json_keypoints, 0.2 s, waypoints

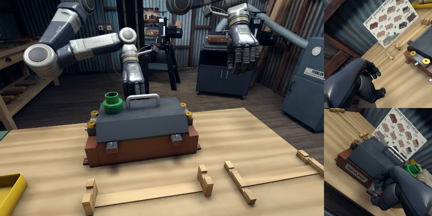R 328 -3 105, 1 0 -100, 100 7 1, 32, tips 14 23 124, 23 71 126, 6 69 125, -10 41 60, -22 40 54. L 426 315 235, 1 0 -100, -99 14 -1, 34, tips 15 -23 124, 21 -71 125, 4 -71 125, -12 -72 121, -28 -74 110. Base. Camera 936 -27 397, -86 16 -48, 19 98 0
{"right": {"points": [327.4, -2.6, 225.4, 302.4, -4.7, 105.2, 354.4, -0.9, 105.6], "thumb": [14.1, 23.2, 124.4], "index": [23.2, 71.3, 125.7], "middle": [6.3, 69.4, 125.5], "ring": [-9.9, 41.4, 60.4], "little": [-21.9, 40.2, 54.3]}, "left": {"points": [425.5, 315.5, 355.1, 399.7, 319.1, 234.9, 452.7, 311.3, 235.3], "thumb": [15.2, -22.6, 123.9], "index": [20.8, -71.0, 125.0], "middle": [4.5, -71.2, 124.9], "ring": [-12.4, -71.6, 121.4], "little": [-27.6, -74.1, 109.7]}, "base": [0.0, 0.0, 0.000]}

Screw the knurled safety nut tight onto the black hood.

{"right": {"points": [330.4, -2.4, 224.0, 305.8, -12.4, 104.0, 355.9, 5.6, 104.0], "thumb": [14.8, 23.1, 124.4], "index": [23.3, 69.9, 125.7], "middle": [6.4, 73.1, 124.8], "ring": [-9.9, 42.4, 63.4], "little": [-22.1, 39.8, 56.9]}, "left": {"points": [426.4, 315.6, 354.8, 400.8, 319.1, 234.6, 453.4, 311.4, 234.9], "thumb": [15.2, -22.0, 123.9], "middle": [4.5, -70.7, 125.1], "ring": [-12.4, -71.5, 121.3], "little": [-27.6, -74.2, 109.7]}, "base": [0.1, 0.0, 0.000]}
